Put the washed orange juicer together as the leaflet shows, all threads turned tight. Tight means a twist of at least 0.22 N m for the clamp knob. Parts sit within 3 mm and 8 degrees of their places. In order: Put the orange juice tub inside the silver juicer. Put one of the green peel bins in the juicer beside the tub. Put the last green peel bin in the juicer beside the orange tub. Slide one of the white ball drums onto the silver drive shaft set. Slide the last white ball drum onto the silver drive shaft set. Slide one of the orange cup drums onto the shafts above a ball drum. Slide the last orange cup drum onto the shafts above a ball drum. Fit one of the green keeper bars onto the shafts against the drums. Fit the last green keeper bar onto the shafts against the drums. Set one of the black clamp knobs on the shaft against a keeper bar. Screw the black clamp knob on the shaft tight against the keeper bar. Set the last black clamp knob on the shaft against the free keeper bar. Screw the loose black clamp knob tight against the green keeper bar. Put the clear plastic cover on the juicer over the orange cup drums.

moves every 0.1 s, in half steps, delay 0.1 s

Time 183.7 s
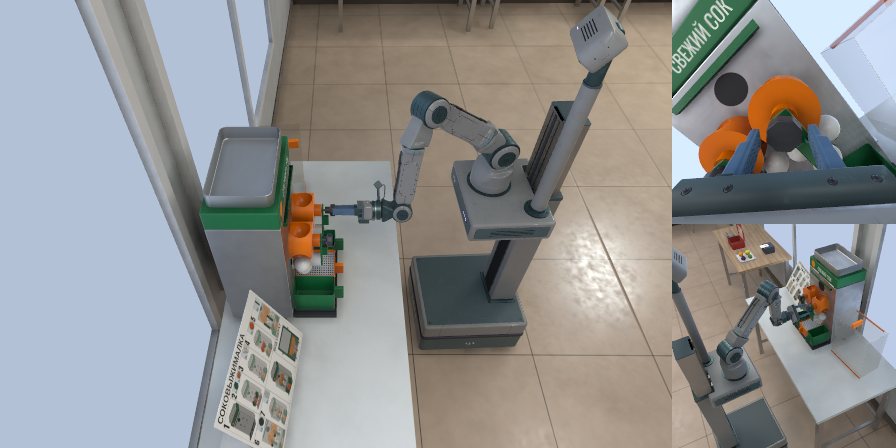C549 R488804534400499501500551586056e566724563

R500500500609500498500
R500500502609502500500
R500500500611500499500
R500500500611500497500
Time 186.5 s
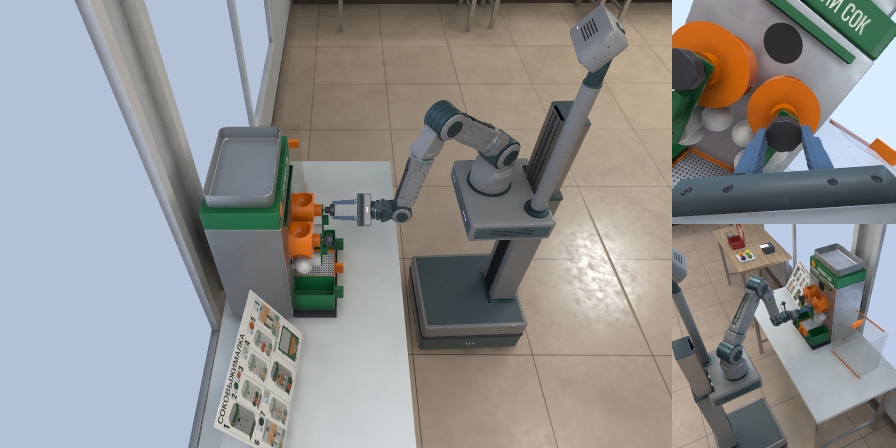C549 R488804534400499501501446584039e573723549

R500498500391500501500
R500498500391500501500e472506553
R500498500389500501500
R500498500389500501500
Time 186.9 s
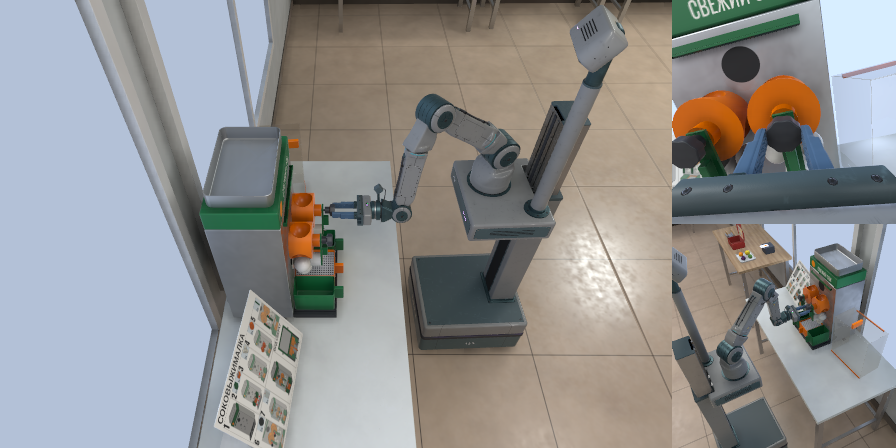C549 R488804534400499501501525597039e567723559

R500498500391500501500
R500498500391500500500
R500498500389500501500
R500498500389500501500
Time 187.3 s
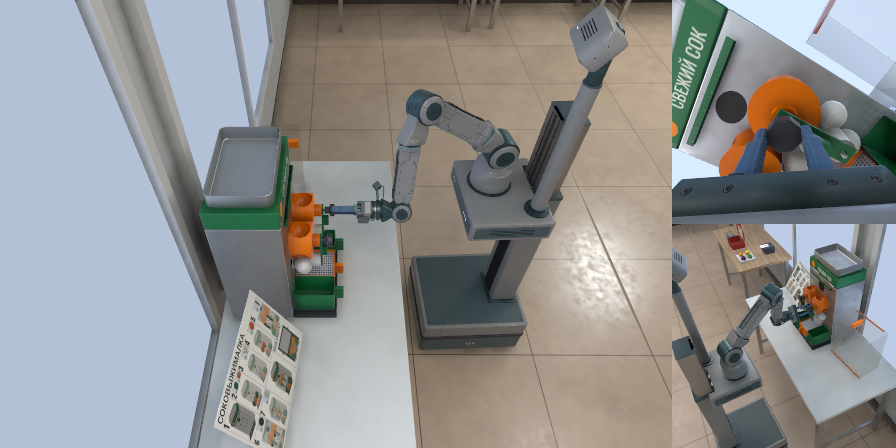C549 R488804534400499501499588547039e561727571

R500498500391500500500e471534563
R500498500391500500500
R500500500391500500500
R500500500391500500500
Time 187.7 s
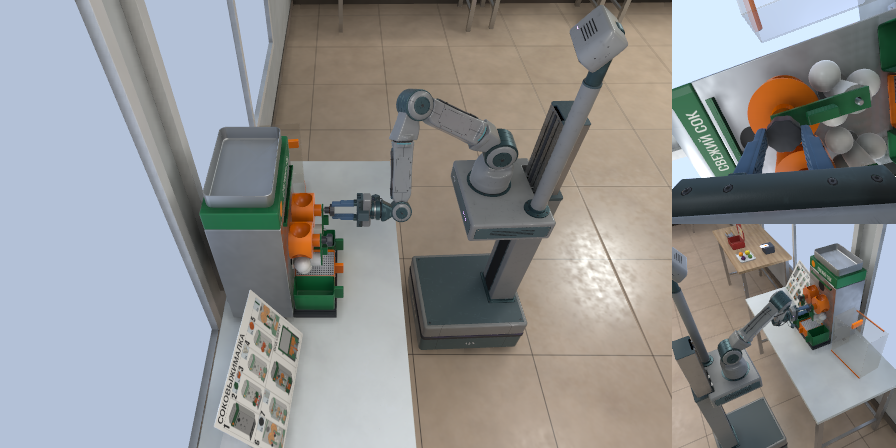C549 R488804534400499501498594467039e555734584

R500500500391500500500
R500500500391500500500
R500500500395500500500
R500498500421500500500
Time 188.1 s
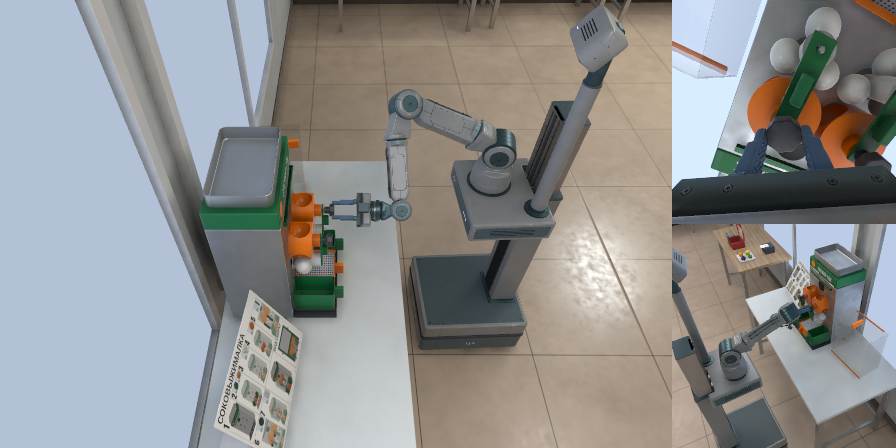C549 R488804534400499501498540408039e550745598

R500498500454500501500
R500498500480500501500
hold
hold
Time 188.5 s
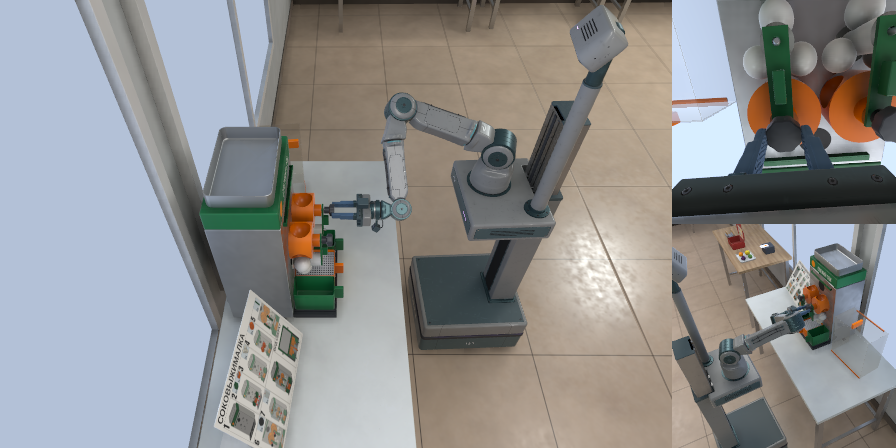C549 R488804534400499501499500400039e548754605

R500498500500500502516
hold
hold
R500502500
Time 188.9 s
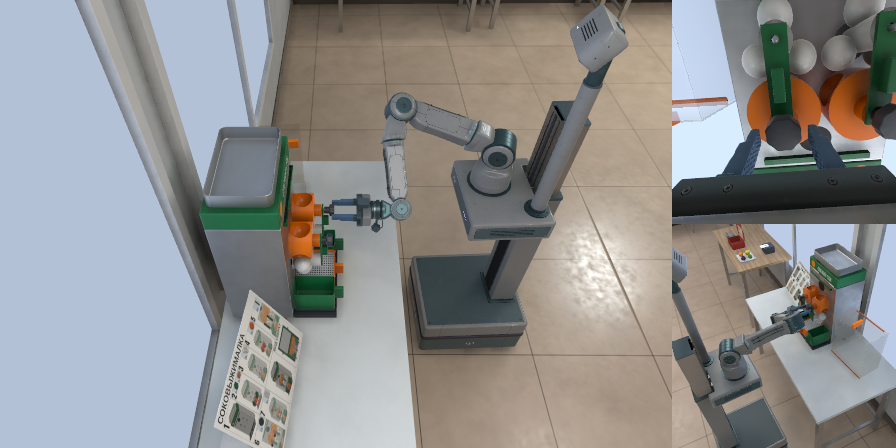C549 R488804534400498501499500400055e548754605

R500502500508500499500
R500502500546500499500
R500500500587500499500
R502498498605500500500
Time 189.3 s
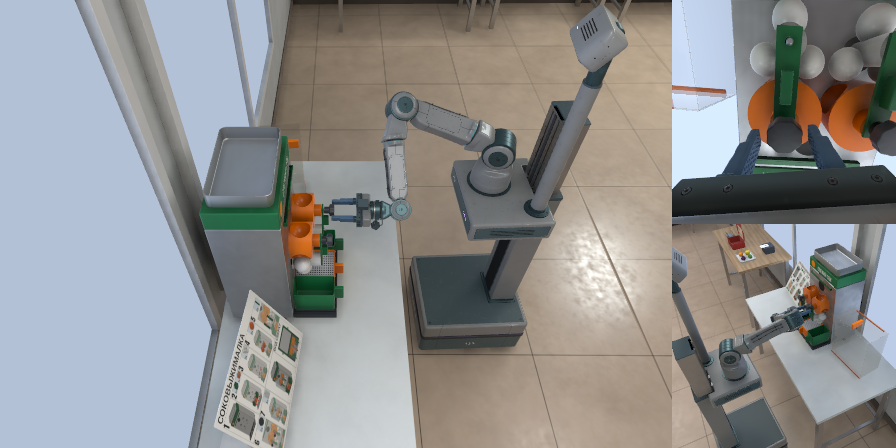C549 R487804534400498501498523403055e549751603

R500498500609500499500
R500500500611500497500
R500500500609500498500
R500500500609500498500
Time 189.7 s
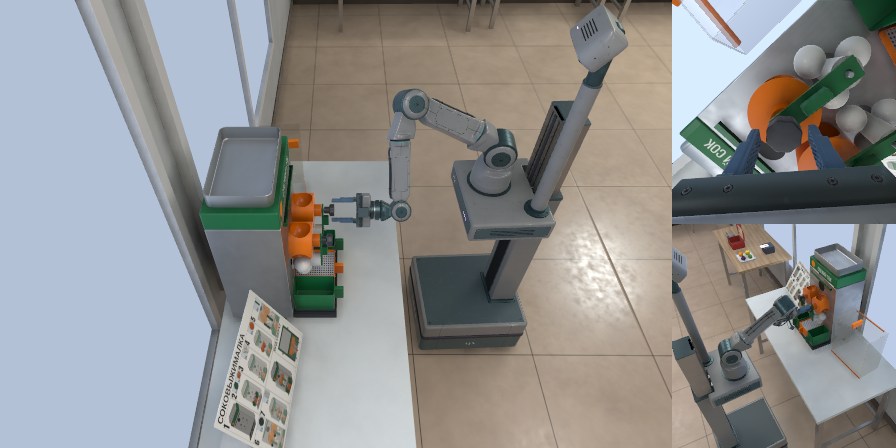C549 R487804534400498501498587451055e554737588

R498500500609502500500
R500500500609502500500
R500500500609500498500
R500498500609500498500e527478451
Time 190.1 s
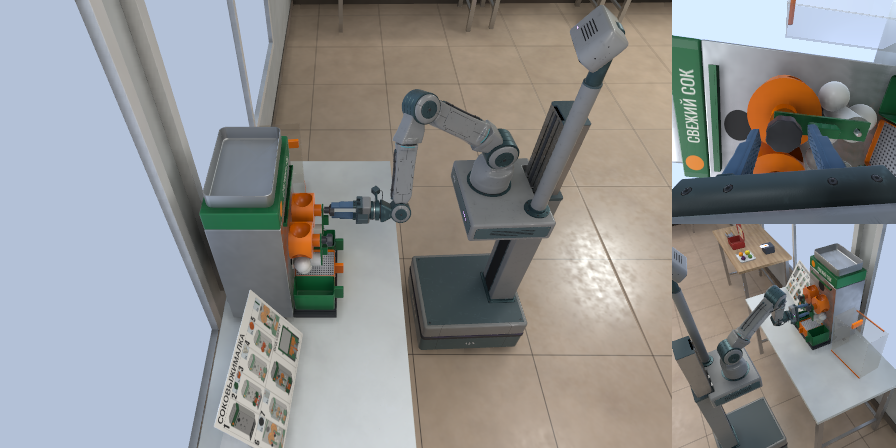C549 R487804534400498501499595531055e559729574

R500500500609500500500
R500500500609500500500
R500500500611500499500
R500500500611502499500
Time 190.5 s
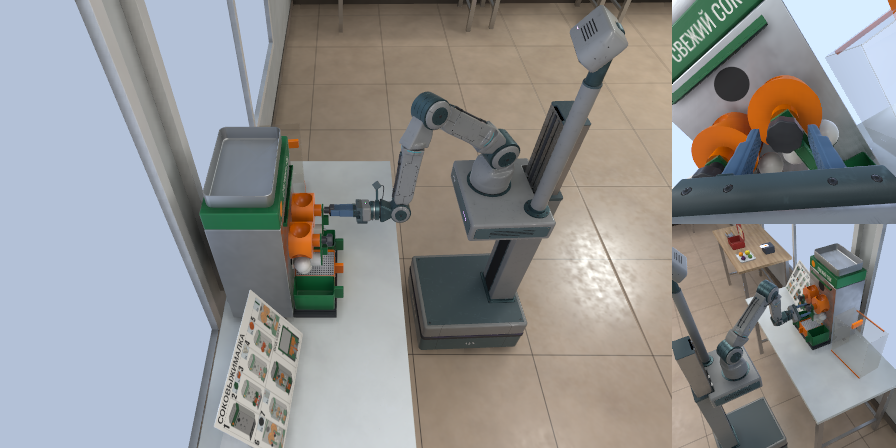C549 R487804534400499500500542591055e565724563

R500500500609502500500
R500500500609500498500
R500500500609500498500e525496462
R498500502609502500500
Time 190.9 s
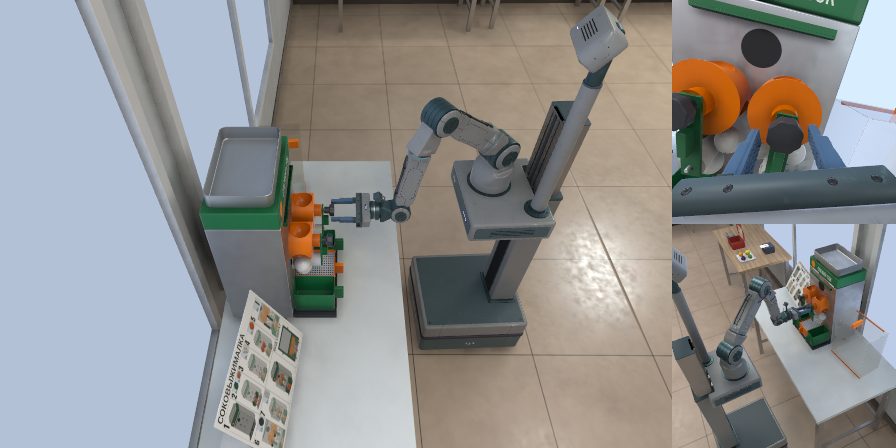C549 R487804534400499500501462592055e571723552

R498500502609500500500
R500498498609500500500
R500500500609500500500
R500500500609500500500
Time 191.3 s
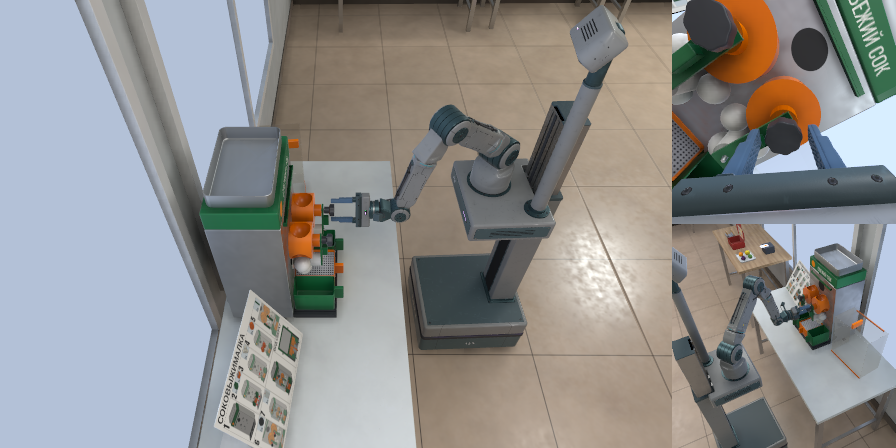C549 R487803534400499501501406535055e576723543

R500500500609500500500
R500500500611502499500e526512458
R500500500605502500500
R498500500577500500500
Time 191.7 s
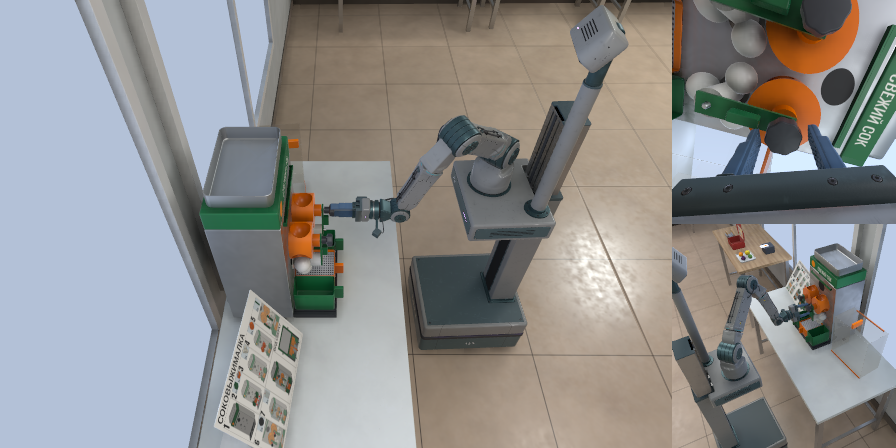C549 R487804534400499501500411455055e582725533

R500500500546500499460
R500500502522500499460
R500500502506500501460
R500498500500500500490
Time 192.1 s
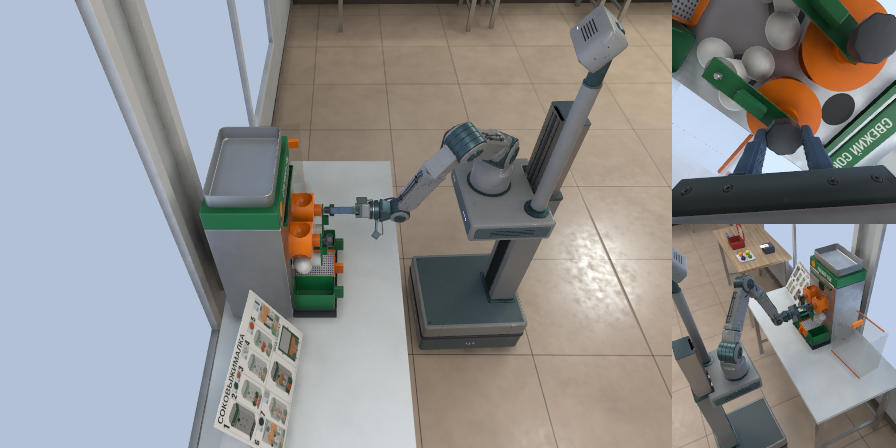C549 R487804534400500501499429429040e586727528

R500498500492500501490
R500498500454500501490
R500498500411500501500
R500498500393500502500
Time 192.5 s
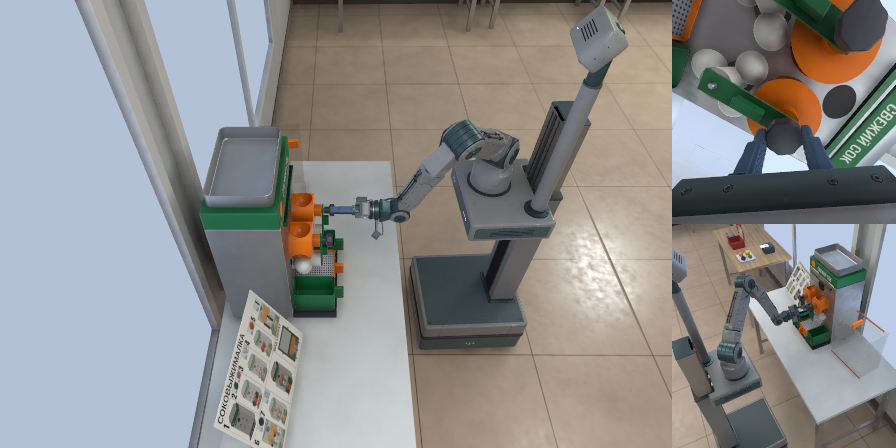C549 R487804534400500501500415448040e585726529

R500498500391500501500
R500498500389500501500
R500500500389500501500
R500500500391500501500
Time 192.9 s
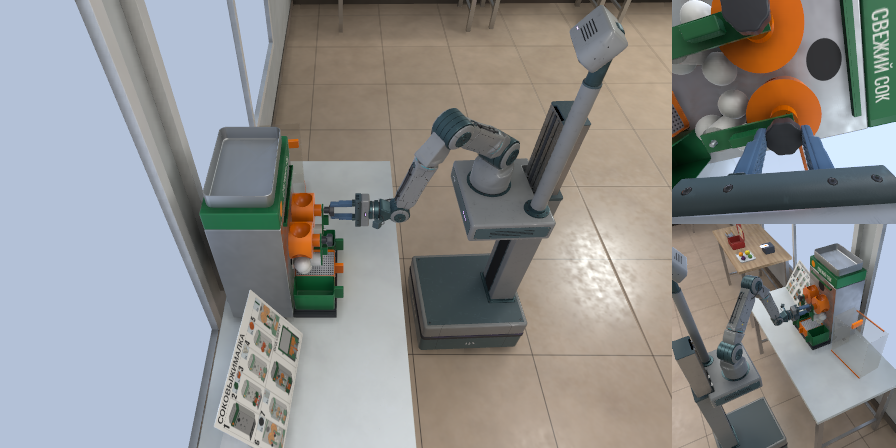C549 R486804534400499501501404528040e578724539

R500500500391500501500
R500500500389500501500
R500500500389500501500e471500551
R500500500391500501500
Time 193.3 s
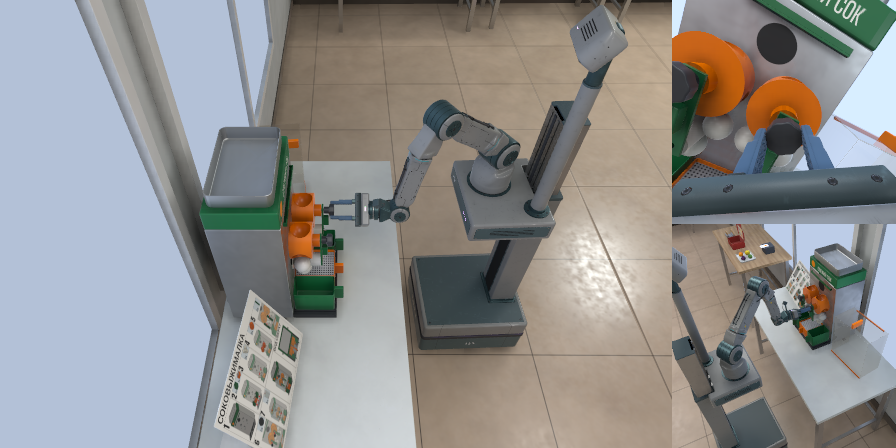C549 R486803534400499501501455589040e573723549

R500500500391500501500
R500500500391500501500
R500500498391500501500
R500500498391500501500
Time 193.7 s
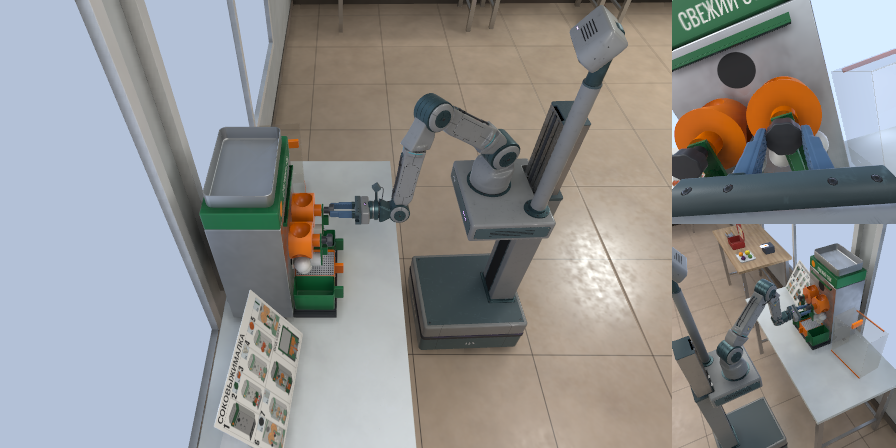C549 R486803534400499501500535594040e567724559

R500500498389500501500
R500500498389500501500e471518559
R500500498391500501500
R500500498391500501500
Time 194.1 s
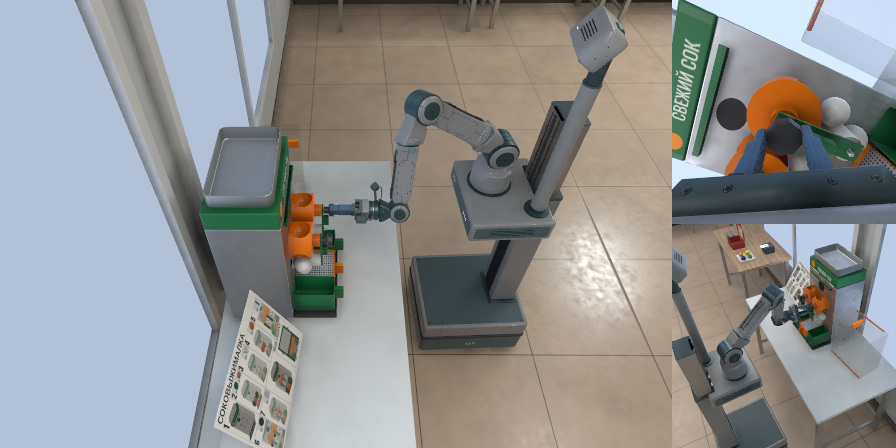C549 R486804534400498501499593538040e561727571

R500500498391498501500
R500498498391498501500
R499498496389500501500
R499498496389500501500
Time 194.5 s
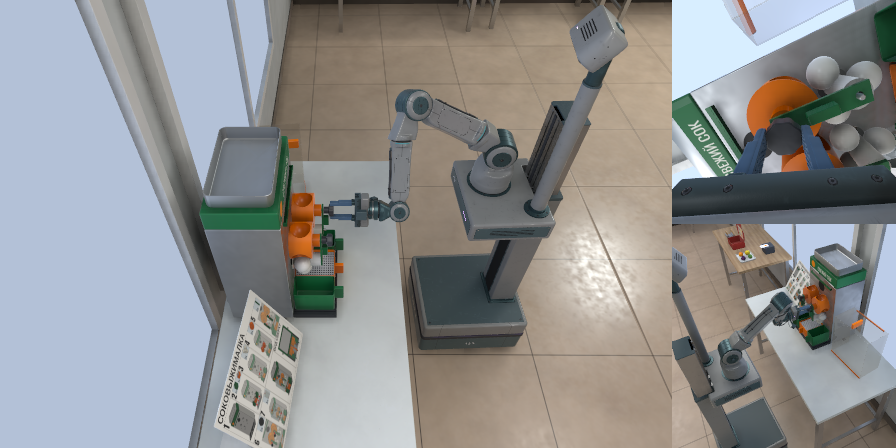C549 R486804534400499502498591458040e555734583

R499498496391498501500
R500498498391498503500
R500498498395498502500
R500496498421498502500
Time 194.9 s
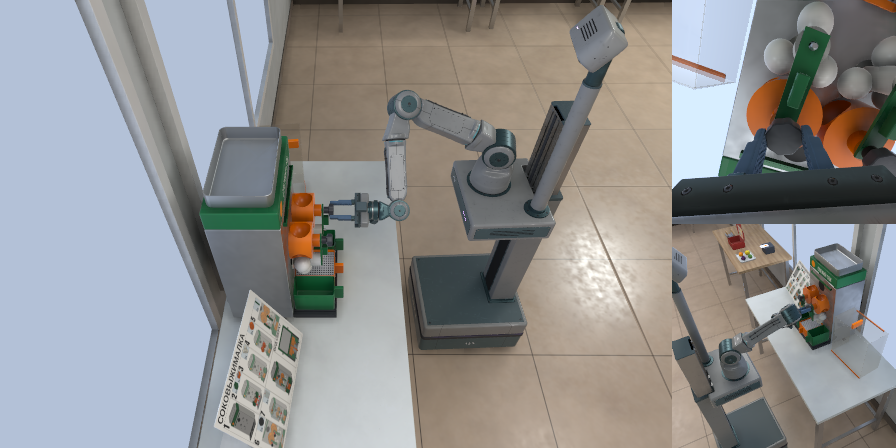C549 R486804534400499502498531405040e550745597

R500496498454500501500
R500496498480500501500
hold
hold
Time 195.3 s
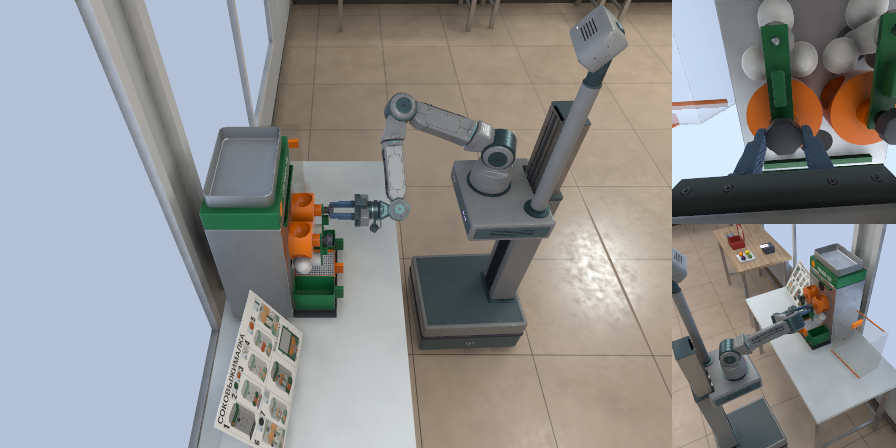C549 R486804534400499502498500400040e548753604

R500496498500498502516
hold
hold
hold
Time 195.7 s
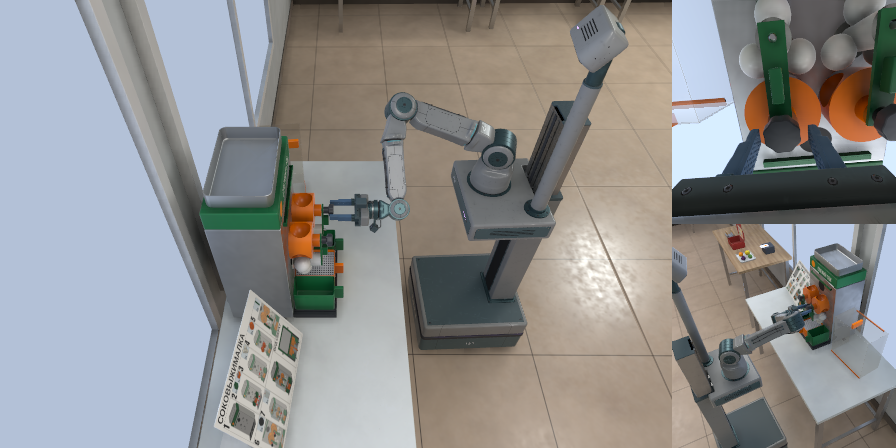C549 R486803534400499501499499400056e548753605

R500502500510500500500
R502502500546500499500
R502502500587500499500
R502500498607500500500
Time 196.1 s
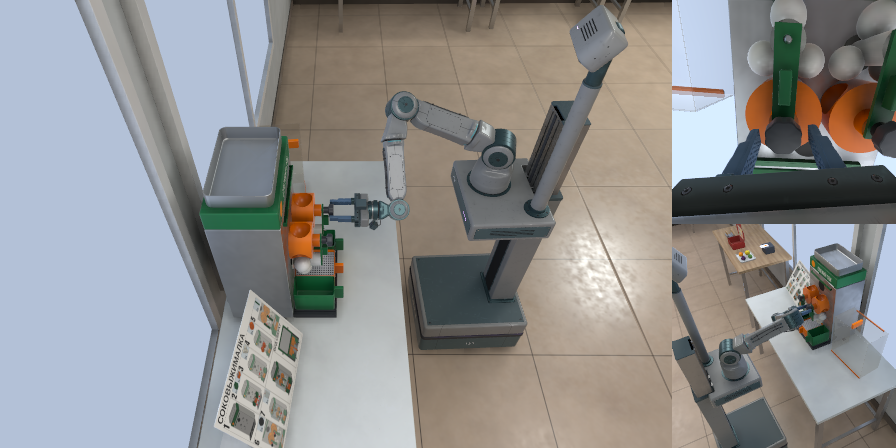C549 R486804534400499501499523403056e549750602

R500498500609500500500
R500500502609502500500
R500500500609502498500
R500500498609500498500
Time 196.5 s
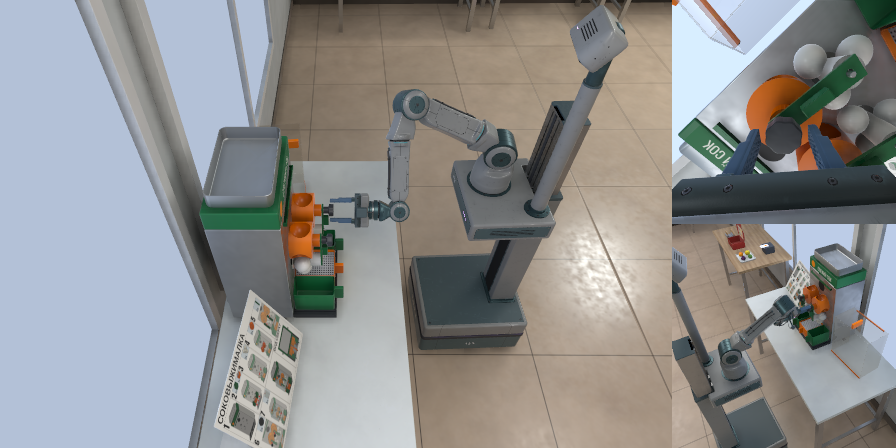C549 R486804534400498501498587451056e554737588

R500500500609500498500e526466443
R500500502609500500500
R500500500609500500500
R502500500611500499500
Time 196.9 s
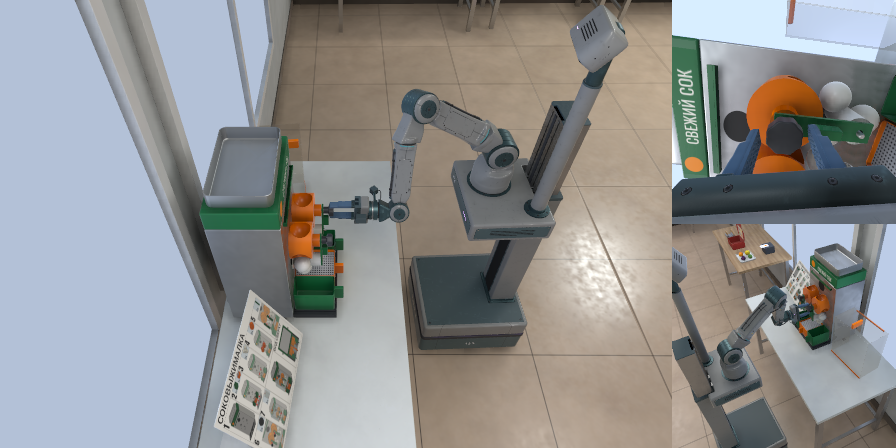C549 R486804534400498500499595530056e559729575

R502500500611502499500
R500500500609502498500
R500500500609500498500
R500498502609500499500e524492458
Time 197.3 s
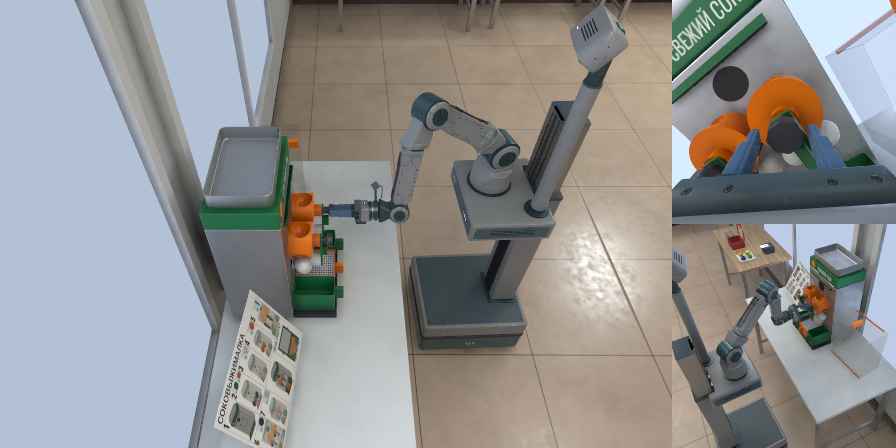C549 R486804534400499501500542591056e565725562

R500500500609500500500
R500500500609502500500
R500500500609502499500
R500500500609500499500
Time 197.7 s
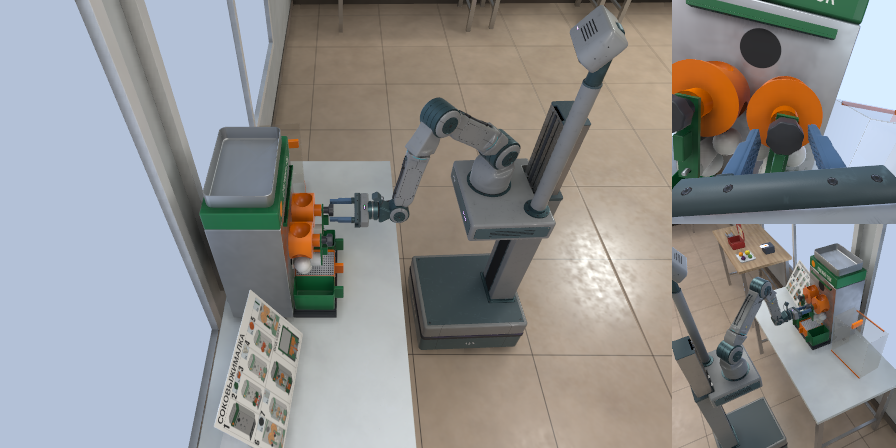C549 R486804534400499501501462592056e571723552

R500500500609500498500
R502500500611500499500
R502500500611500499500e524506458
R500502500609502500500
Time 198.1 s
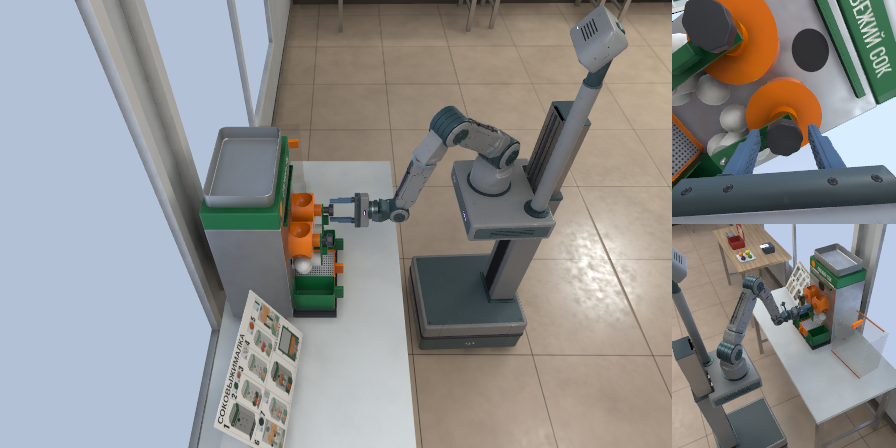C549 R486804533400499501501406534056e577723542

R498500502609502500500
R500500500609500500500
R502498500603500498500
R502500502577500500500
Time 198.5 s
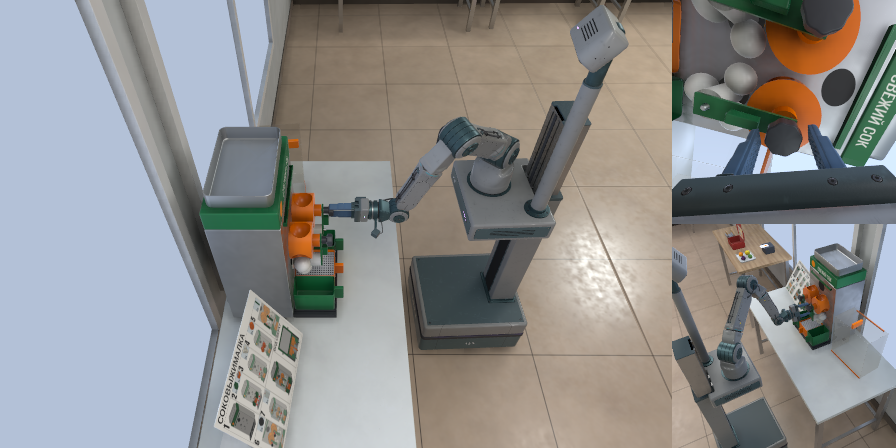C549 R486804533400499501500411455056e582726532

R500500500547500501460
R498500500522500501460
R500500500506500499460
R500498500500500500490
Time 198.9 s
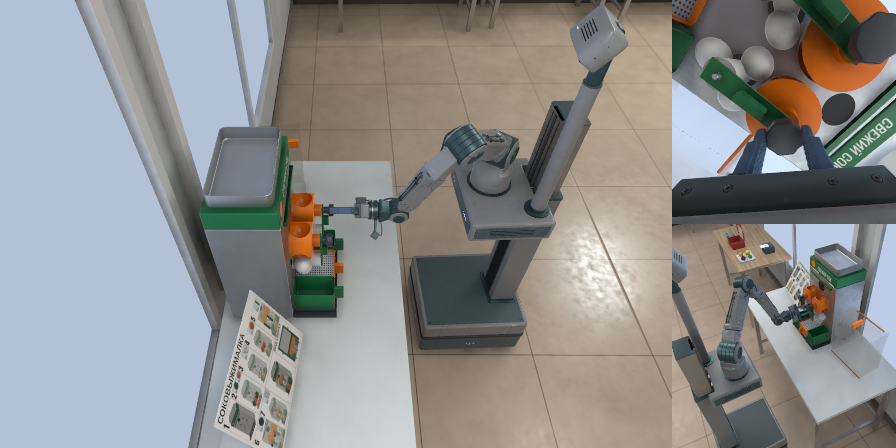C549 R486804534400499501500429429040e586728526

R500498500492500501490
R500498500452500501490e482488529
R500498500409500500500
R500498500391500501500
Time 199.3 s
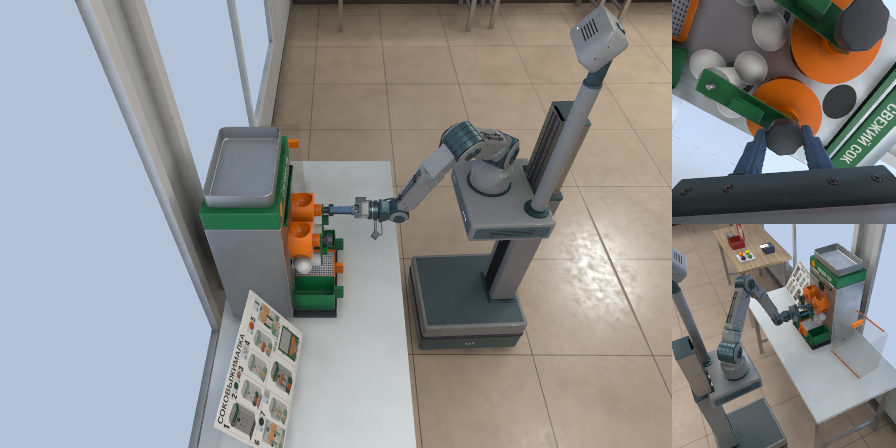C549 R486804534400499501500414449040e584727529

R500498500387500501500
R500498500387500501500
R500500500387500501500
R500500500387500501500
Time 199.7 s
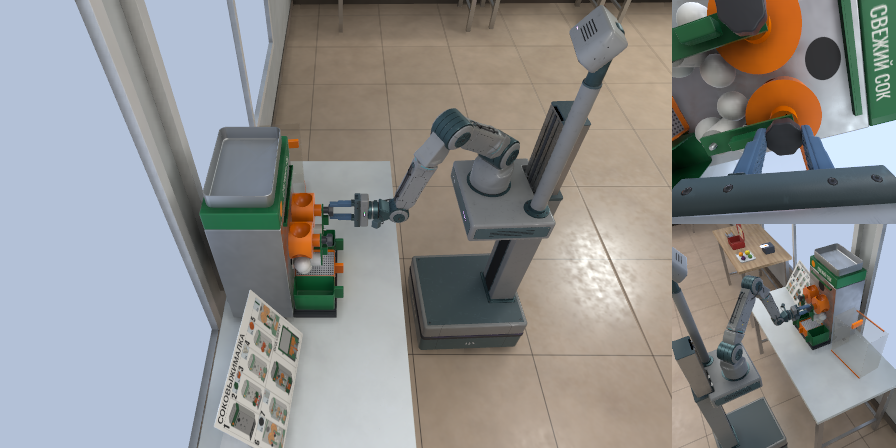C549 R486804534400499501501405530040e578724539

R500500500387500499500
R500500498387500499500
R500500498387500501500
R500500498387500501500
